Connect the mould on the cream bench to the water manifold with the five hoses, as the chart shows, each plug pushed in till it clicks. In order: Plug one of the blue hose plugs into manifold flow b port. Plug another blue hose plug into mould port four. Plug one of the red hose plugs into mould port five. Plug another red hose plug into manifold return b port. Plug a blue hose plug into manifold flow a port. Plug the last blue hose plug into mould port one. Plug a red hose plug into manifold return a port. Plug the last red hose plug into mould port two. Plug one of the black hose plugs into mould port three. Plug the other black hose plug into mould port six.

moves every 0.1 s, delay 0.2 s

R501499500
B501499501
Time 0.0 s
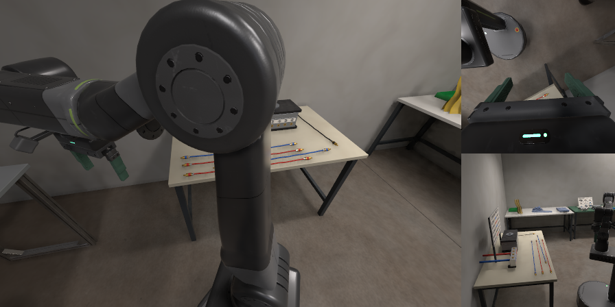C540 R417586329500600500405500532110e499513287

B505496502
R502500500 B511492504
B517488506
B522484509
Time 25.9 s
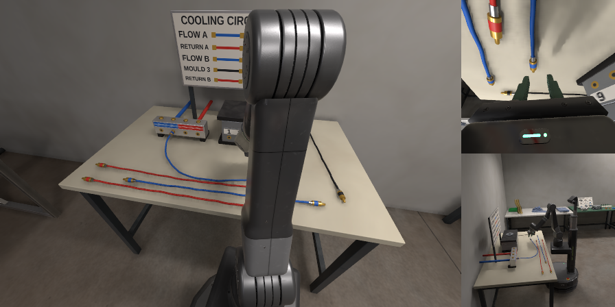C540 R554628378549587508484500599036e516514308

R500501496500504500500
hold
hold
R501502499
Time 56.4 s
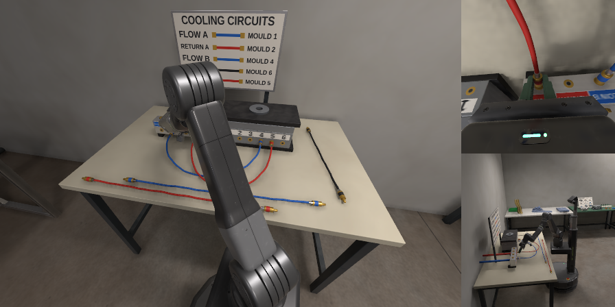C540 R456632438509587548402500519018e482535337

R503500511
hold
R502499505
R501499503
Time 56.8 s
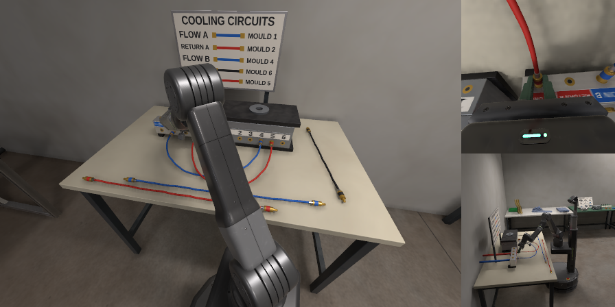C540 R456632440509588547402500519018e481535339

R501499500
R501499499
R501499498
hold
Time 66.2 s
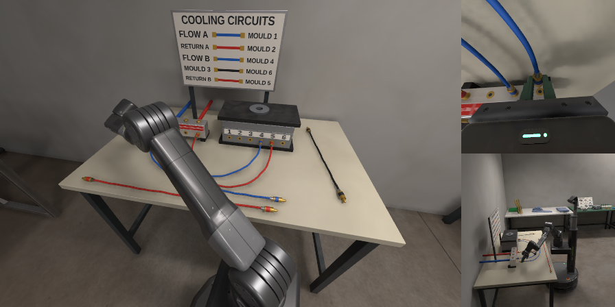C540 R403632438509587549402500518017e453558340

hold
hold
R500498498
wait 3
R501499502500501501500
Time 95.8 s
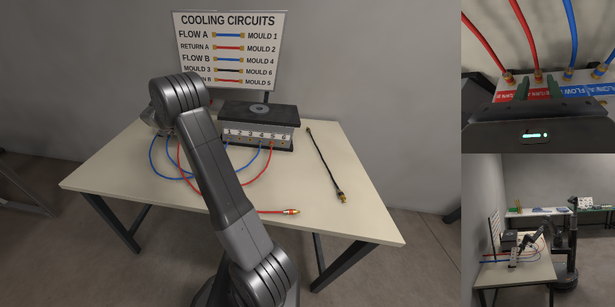C540 R439624437510588547402500521036e475537335

R535488461500514500500
R543497461500515500500
R545500461500516499500
R545501461500516499500
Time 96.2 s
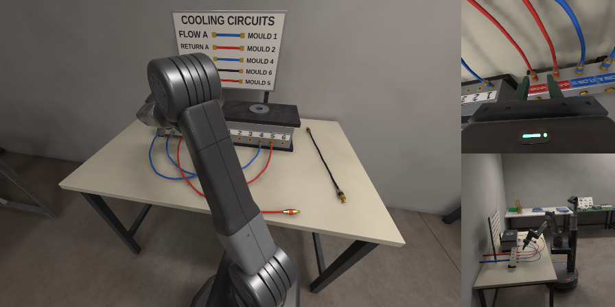C540 R452617421518588545408499539036e483526323

R546501461500516500500
R546501461500516500500
R546502461500516500500
R545502461499516499500
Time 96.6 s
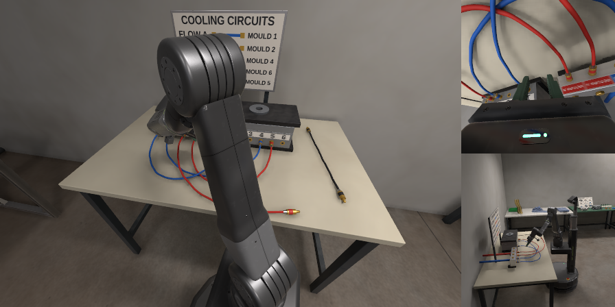C540 R471618404528587540419499559036e492519313

R545501461499516499500
R545501461500516500500
R545502461500516500500
R545502460500516499500
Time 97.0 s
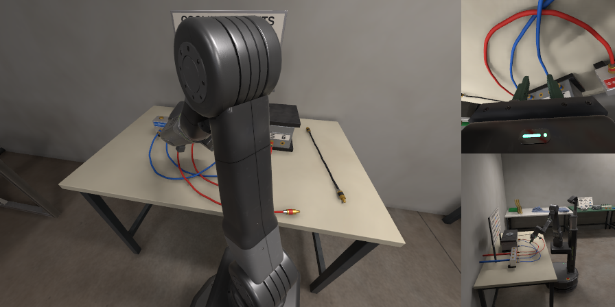C540 R490619388537587532435499576036e502514303

R545501460499516499500
R545501461499516500500
R544502461500516500500
R544502461500516499500
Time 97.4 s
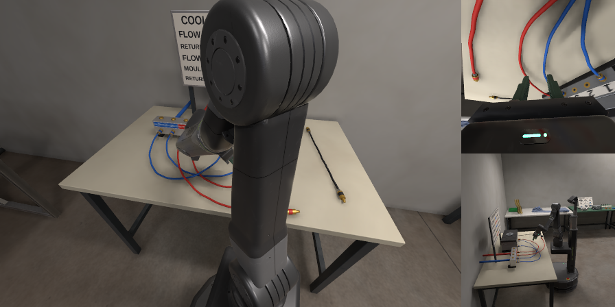C540 R509620371543587522455500589036e511512292

R544501461500516499500
R543503461499516499500
R543505461499515499500
R542508462500515500500
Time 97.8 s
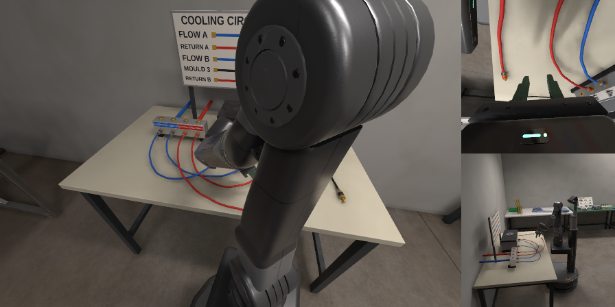C540 R527621354548587512477500597036e518511281

R540512463500514500500
R535514469500510499500
R528513476500506499500
R519510483
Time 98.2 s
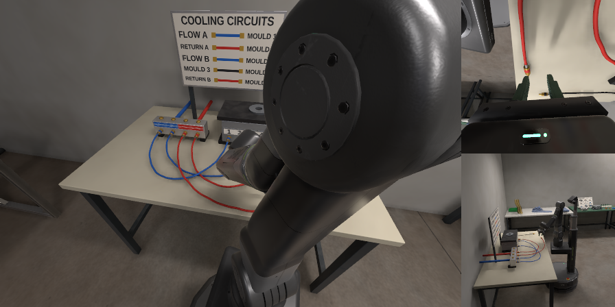C540 R544626339549587502496500600036e521511273

R512507489
R506503495
R502501499
hold
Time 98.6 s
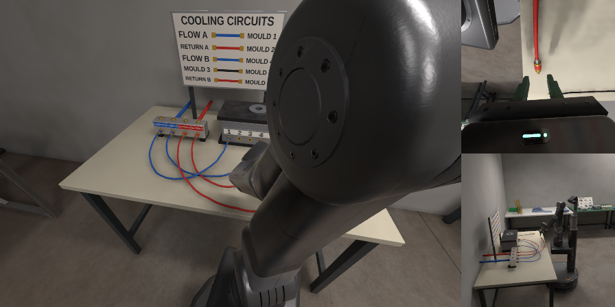C540 R550629334550587501498500600036e520511271

hold
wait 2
R500501502
hold
hold
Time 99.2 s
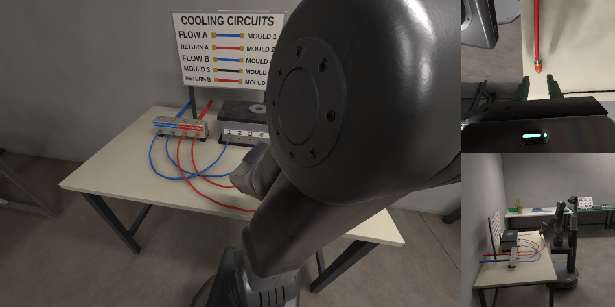C540 R550629334550587501498500600036e520511272

hold
R505510500500501500500
R509520501
R510525501499501500500
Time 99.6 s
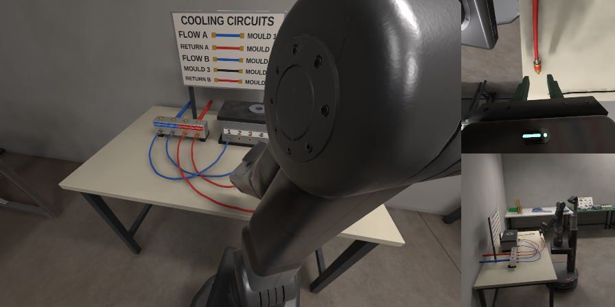C540 R551630334550587501498500600036e519511274

R508523500
R506519500
R503514500
R501507499
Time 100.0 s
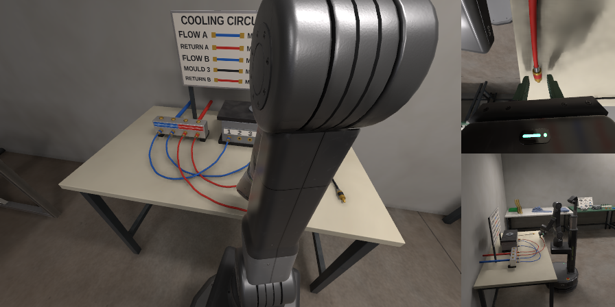C540 R554640334550587500499501600036e517511289

hold
hold
hold
R500500501500500500464
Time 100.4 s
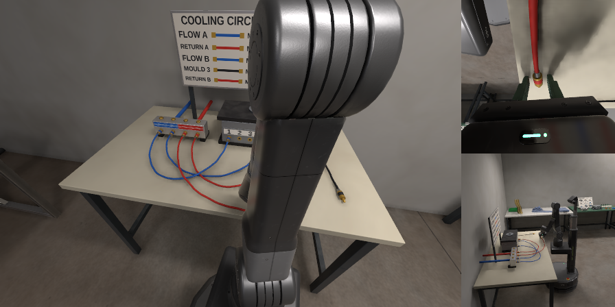C540 R554642334550587500499501600036e517511292

hold
hold
hold
hold
hold
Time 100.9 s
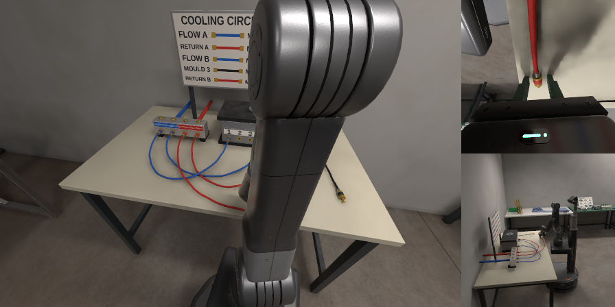C540 R554642334550587500499501600031e517511292

R500498500
R499488502500499500500
R497477506500498500500
R491469516500492500500
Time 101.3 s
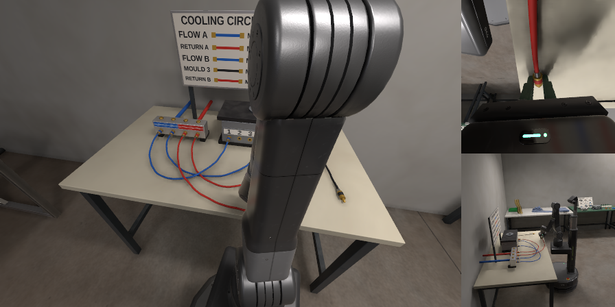C540 R554641334550587500499501600018e517511289

R486467526500486500500
R482471533500483500500
R480478536500481500500
R478487538500481500500
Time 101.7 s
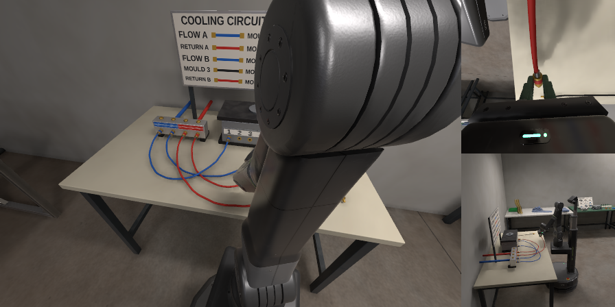C540 R550628343549587507485500599018e519511276

R477493540500481500500
R477497541500481501500
R476499541500480501500
R476500540501480501500
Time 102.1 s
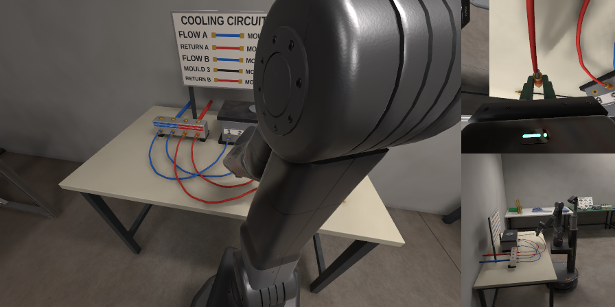C540 R540623359546587520458501591018e518511282

R476500540501480500500
R476500540501481500500
R476500540500481501500
R475500540500481501500
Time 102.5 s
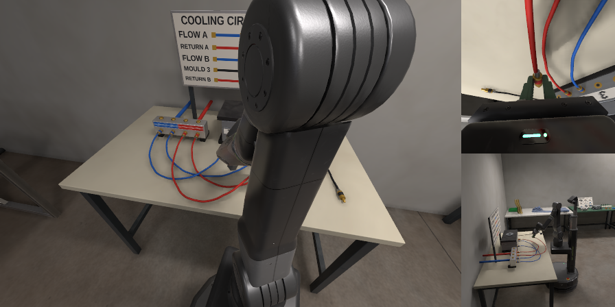C540 R530623376538587533433501575018e515511292

R475500539500481500500
R475500539501480500500
R476500539501480501500
R478502539500481501500
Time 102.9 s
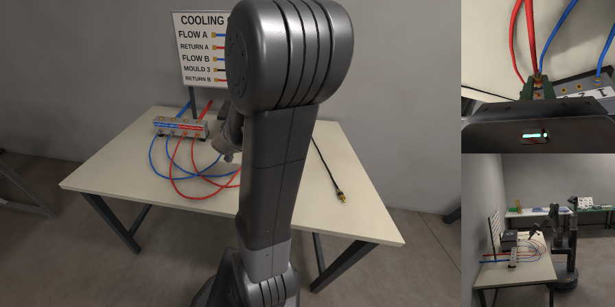C540 R520624394527587542415501553018e511513302

R480506537500482500500
R485512533500485500500
R492517528501489500500
R498517519501494501500
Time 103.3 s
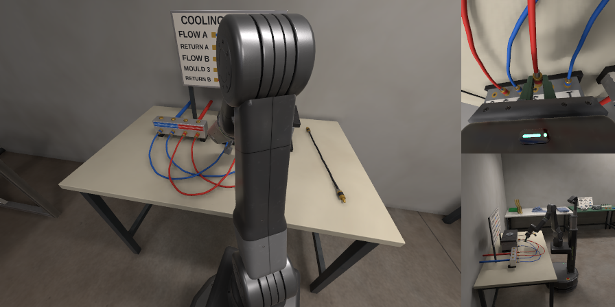C540 R510626410514587547404501528018e508517314

R501512510
R501505503500499500500
hold
hold
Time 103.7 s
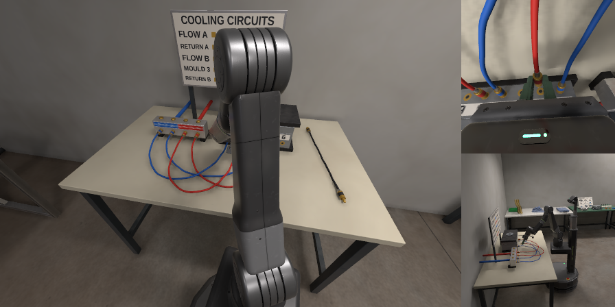C540 R509632418510587549402500520018e507520322

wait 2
R501499498
hold
R500499498
hold
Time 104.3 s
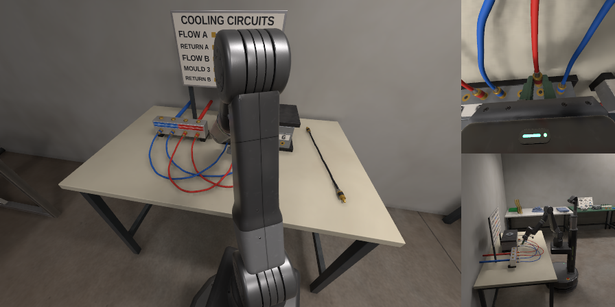C540 R509632417510587549402500520018e507519321

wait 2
R501499503
R501498507
R501498510
R502498511500499500500
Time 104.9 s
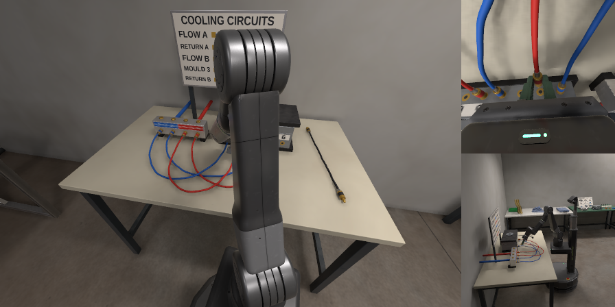C540 R509632419510587549402500520018e507520322

R502499511
R503499510
R502499508
R502499507
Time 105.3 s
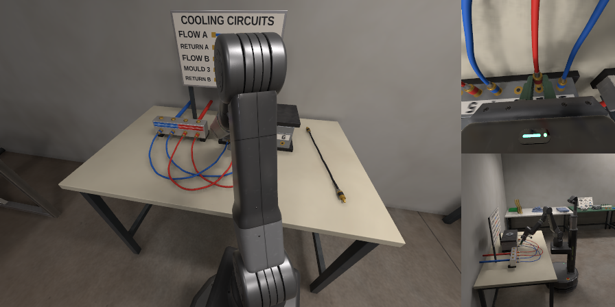C540 R510632424509587548402500519018e507521326

R502499508
R502499508
R502499508
R502499510
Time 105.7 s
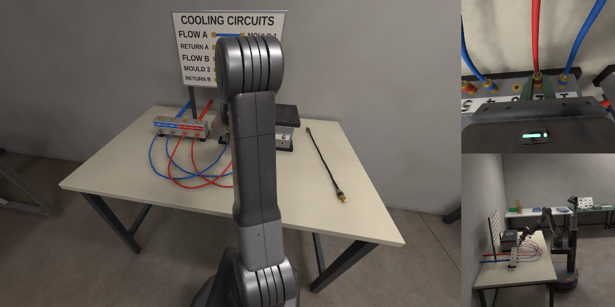C540 R511632427509587548402500519018e507522328

R503499511
R503499510
R502499510
hold
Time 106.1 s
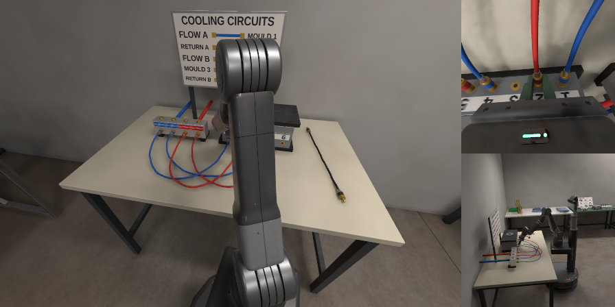C540 R511632430509588547402500519018e507523331

R501499503
R501499500
R500499498
R500499497
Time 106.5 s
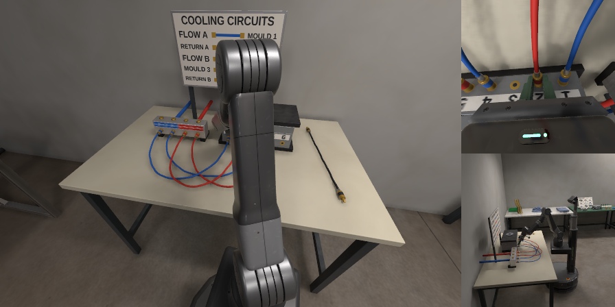C540 R511632430509587548402500519018e507523330

hold
hold
R500499497500500500518
hold
hold
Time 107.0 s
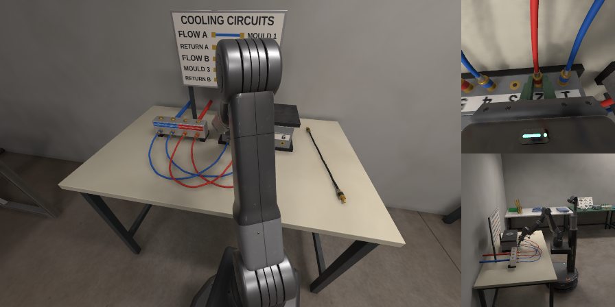C540 R511632429509587549402500519018e507523329

hold
hold
hold
R500494496
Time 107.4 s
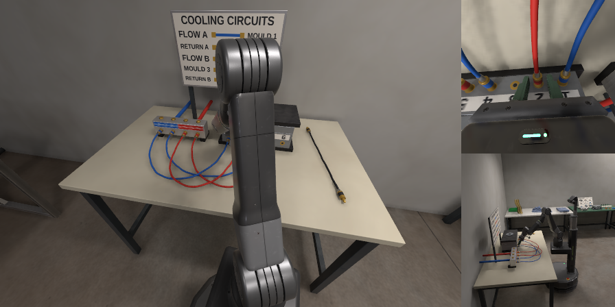C540 R511632429509587549402500519036e507523329

R499484490
R502473482
R508466475
R520469474
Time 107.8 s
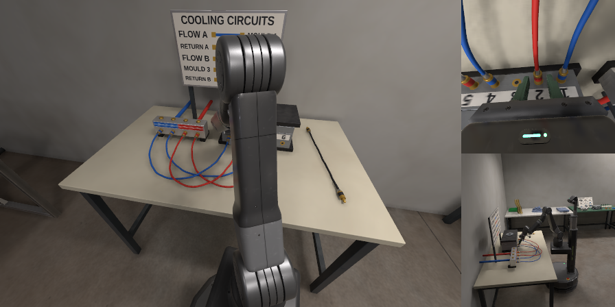C540 R511626425509587549402500519036e508520323

R537479478500499500500
R549490483
R554496485499499500500
R554499486499499500500
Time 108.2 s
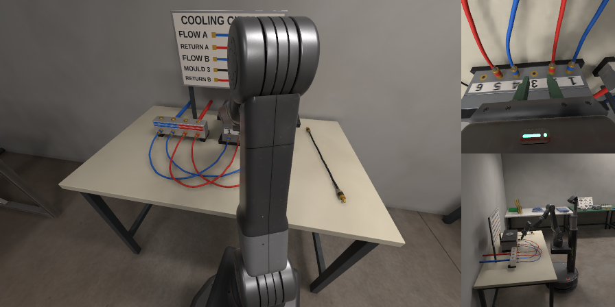C540 R525617416509587549402500518036e514515311

R555499487500499500500
R555499487
R554499486500499499500
R554499486
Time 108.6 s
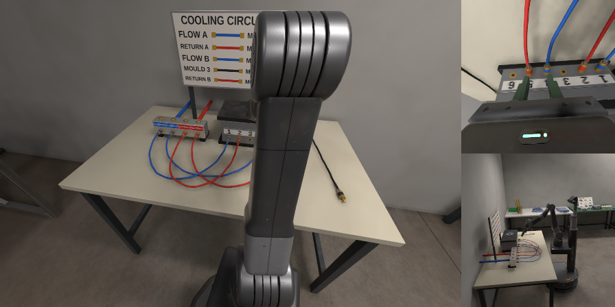C540 R548616411507587549401499516036e521514308

R554498487500499500500
R555499488500499500500
R555499489500499499500
R555500493500499499500
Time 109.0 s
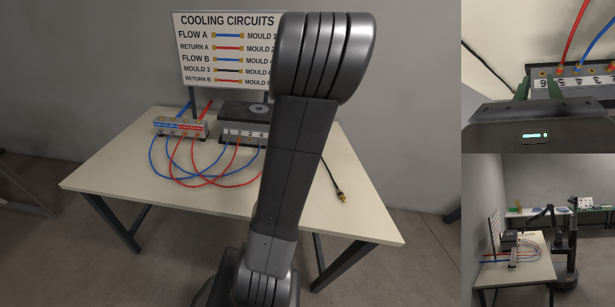C540 R571616405506587549401499514036e528515309

R555500498
R553501507500499500500
R550502517
R542504529500499499500
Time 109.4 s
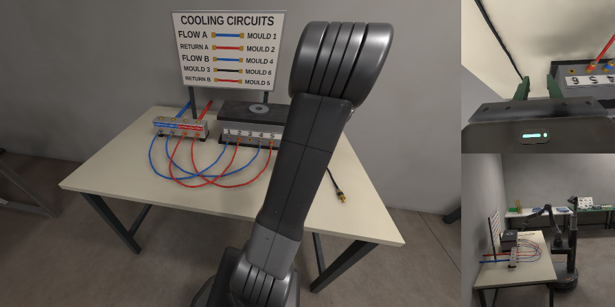C540 R594616405505587550401499512036e538518315

R532505540500499499500
R521504548
R513504553500499500500
R508505554
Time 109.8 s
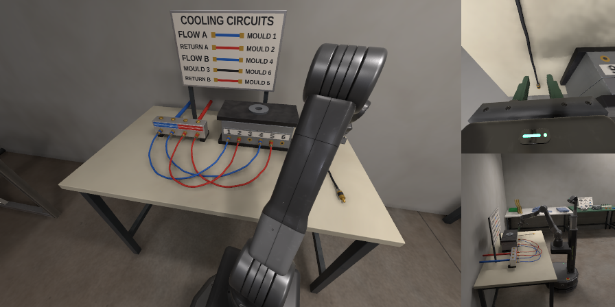C540 R609618421505587549401499511036e549528330

R506508554501499499500
R506510553501499499500
R505513552501499500500
R504514547
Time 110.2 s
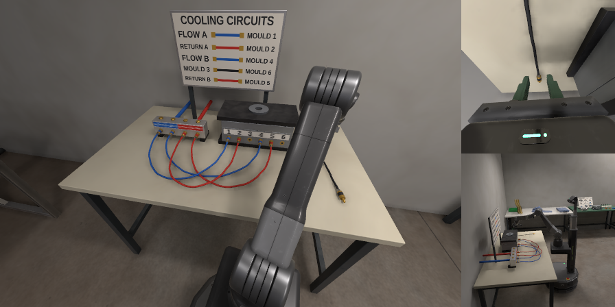C540 R613622444504587549400500509036e554542346

R503514539
R501511529
R500508519
R500504510
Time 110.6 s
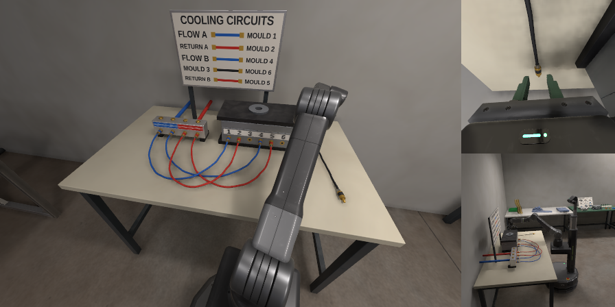C540 R614628461504587549400499508036e558557359

hold
hold
hold
R500499500
R500500501
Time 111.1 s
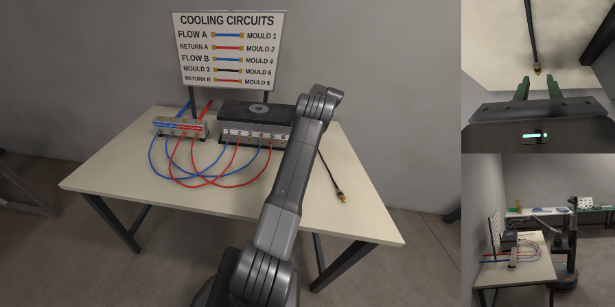C540 R615630464504587550400500508036e558559361

R500508505500499499500
R501517510500498499500
R501523512
R501522510
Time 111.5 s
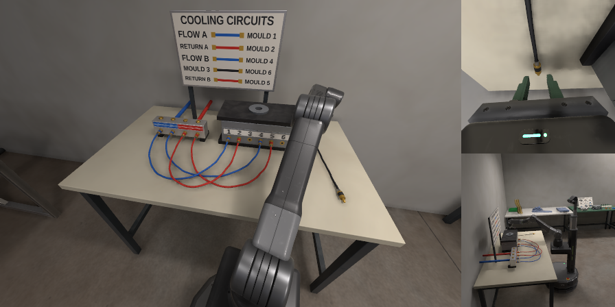C540 R615632465504587550400500507036e559563363

R500518506
R500513503
R499506501
hold
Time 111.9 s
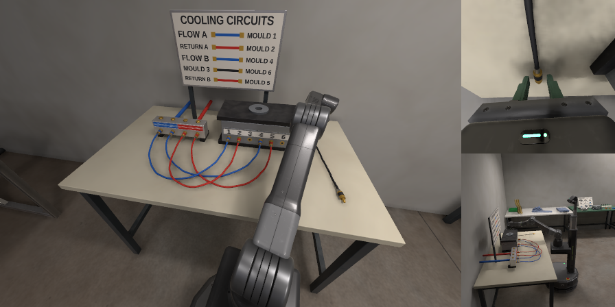C540 R615641469504587550400500507036e560570366

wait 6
R499499499500500500464
hold
hold
hold
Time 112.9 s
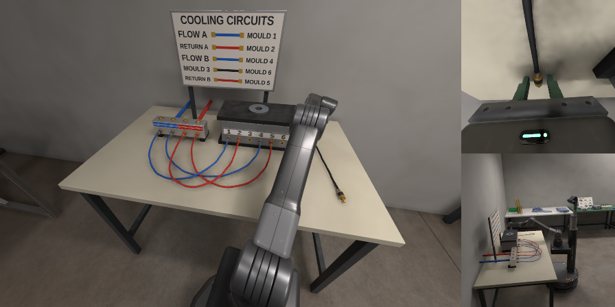C540 R615642469504587550400500507036e560570367

hold
hold
R499492499
R499481498
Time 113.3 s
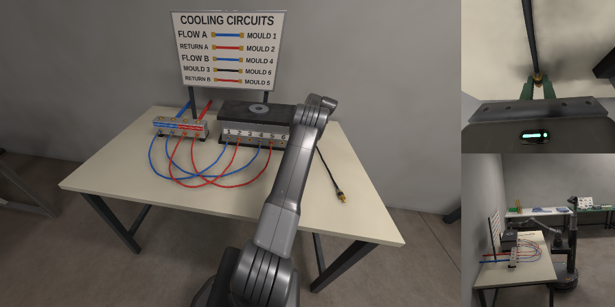C540 R615642469504587550400500507018e560570367

R497467494
R496456489
R495449485
R494447484500501500500
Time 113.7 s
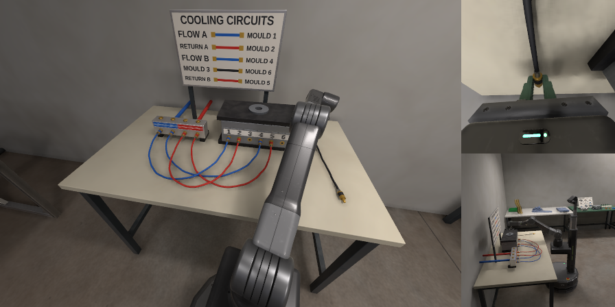C540 R615633468504587550400500507018e558563363

R493447483
R491448482499501500500
R486451480499501500500
R478455477500501500500
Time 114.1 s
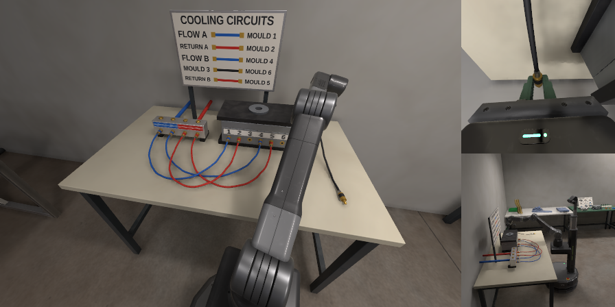C540 R612611461504587550400500508018e555551356

R470463473500502500500
R463474471
R457485471500501500500
R453492471500501500500
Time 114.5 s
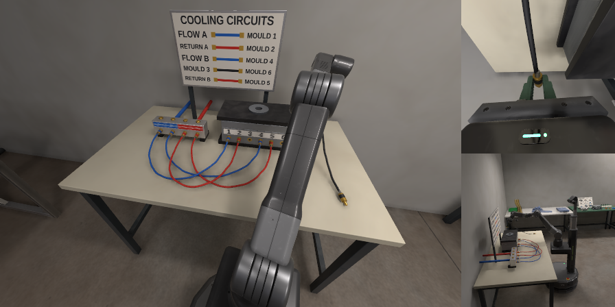C540 R602593451506586550401500510018e545535343

R452497471
R453499471499501500500
R453500472
R452499472500501501500
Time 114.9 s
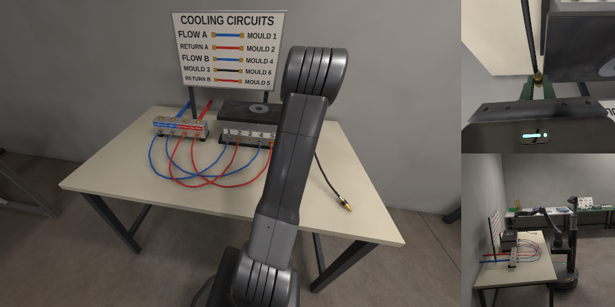C540 R583591439506586550401501512018e533523328

R452499471500502501500
R453499471
R453499471499501500500
R452499472
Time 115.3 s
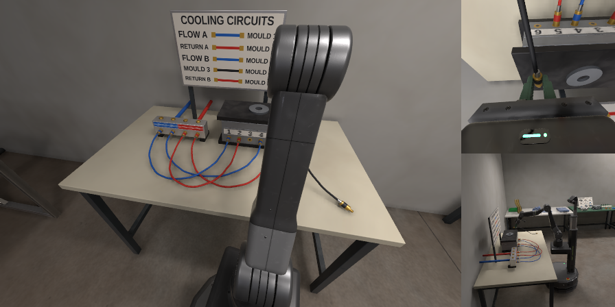C540 R562591428507586550401500514018e524516313

R452502472500501500500
R453507473
R456515475500501501500
R459525479500501501500
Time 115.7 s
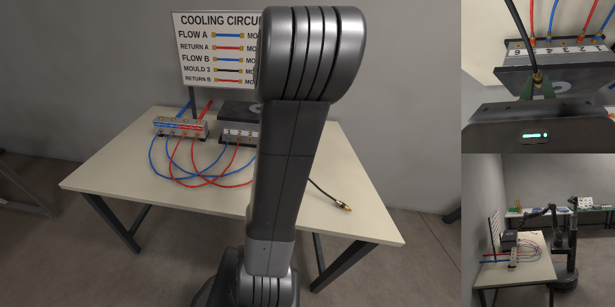C540 R542592416509586550401501515018e518512300

R467536486500501500500
R476546493499501500500
R483551499499501501500
R487551503500501501500
